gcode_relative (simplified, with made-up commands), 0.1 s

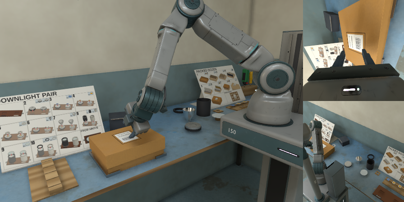R 489 -302 145, 0 -74 -68, -1 68 -74, 53. Base. Camera 825 393 469, -52 -81 -27, -84 55 -3

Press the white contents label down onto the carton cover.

G91 G1 X0.2 Y15.9 Z10.4 A0.0 B0.0 C0.0 S70.4
